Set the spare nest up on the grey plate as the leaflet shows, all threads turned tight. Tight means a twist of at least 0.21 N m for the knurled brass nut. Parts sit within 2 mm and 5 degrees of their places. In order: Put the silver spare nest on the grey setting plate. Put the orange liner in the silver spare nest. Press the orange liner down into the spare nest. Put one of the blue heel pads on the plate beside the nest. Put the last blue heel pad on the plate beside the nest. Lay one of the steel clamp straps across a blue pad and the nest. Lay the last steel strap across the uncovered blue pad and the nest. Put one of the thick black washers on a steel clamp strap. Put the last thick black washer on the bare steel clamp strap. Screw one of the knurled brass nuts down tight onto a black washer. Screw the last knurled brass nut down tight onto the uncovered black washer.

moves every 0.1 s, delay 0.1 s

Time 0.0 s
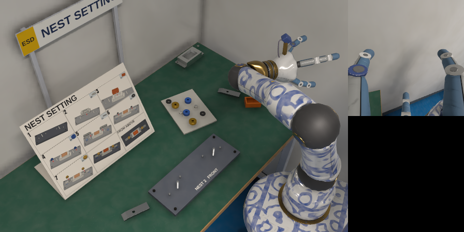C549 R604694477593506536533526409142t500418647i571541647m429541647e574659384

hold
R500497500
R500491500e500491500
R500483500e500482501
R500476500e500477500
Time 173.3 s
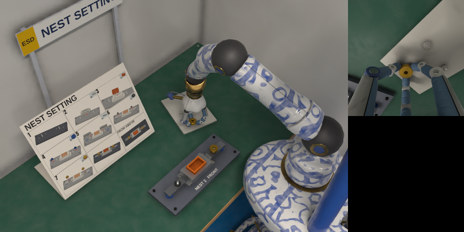C549 R518796504500600500571500571025t500479646i517510646m482510646e536671454

Rt500516493i480488488m521489488
Ri481490489
hold
Rm519489489
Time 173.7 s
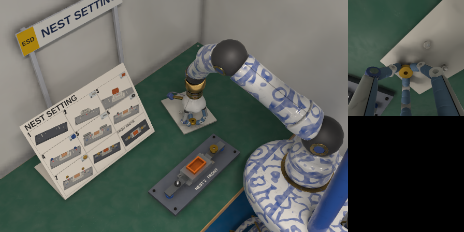C549 R518796504500600500571500571022t500480646i517509646m483510646e536672454

hold
R500499500
R500496500
R500494500
R501493500
R501493500
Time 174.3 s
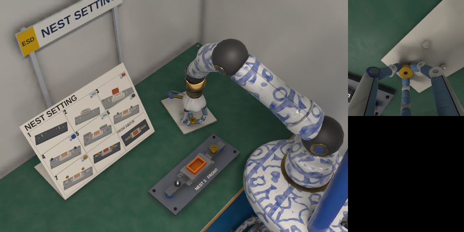C549 R518794504500600500571500571022t500480646i517509646m483510646e536670453

R500492500
R500492500501497500500
R500495500501479500500
R501498500501460500500i481492490
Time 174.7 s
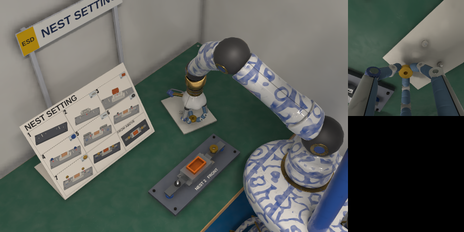C549 R518792504500600501562500578022t500480646i517509646m483510646e538668453

R501499501500449499500
R500499500500447499500
R500499500501447499500e510496511
R500499501501448500500
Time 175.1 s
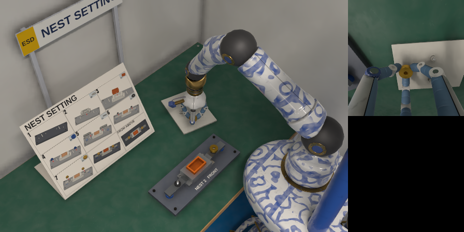C549 R518792504500600500493500600022t500480646i516509646m483510646e543666458

R500499500500448500500
R500500500500448499500
R501500500501448499500
R500499501501448500500
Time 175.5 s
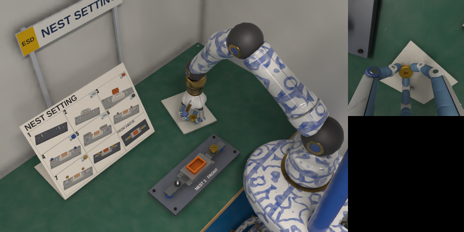C549 R518792504500600500426500568022t500480646i516509646m483510646e548664463

R500499501500448500500
R500499501500448499500
R500500500501448499500
R501500500501447500500
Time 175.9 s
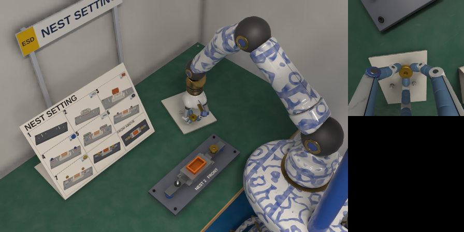C549 R518792504500600500400500499022t500480646i516509646m483510646e553663469

R501500500501447500500
R501499500501448499500
R500499500501449499500
R500500500500448499500e510502510
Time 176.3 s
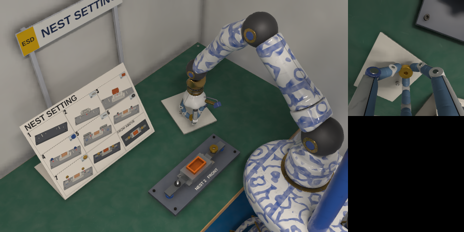C549 R518791504500600501428500430022t500480646i516509646m483510646e559664474

R501500500500447499500
R500500500501448499500
R500500500501448499500
R500499500501451500500
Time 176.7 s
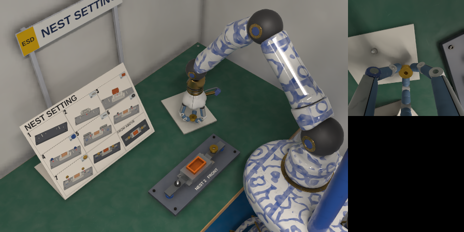C549 R518792504500600500505500400022t500480646i516509646m483510646e563665479

R500494499504467503500
R500488498507486506500
R498482493510495509500
R494477489512496512500
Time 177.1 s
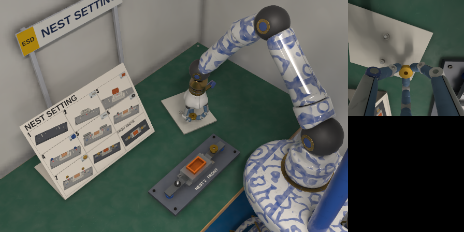C549 R517786503489599511527513405022t500480646i516509646m483510646e567659476

R488474480513494513500
R484475472512493514500
R482480465511493514500
R482484461510493515500e467486428
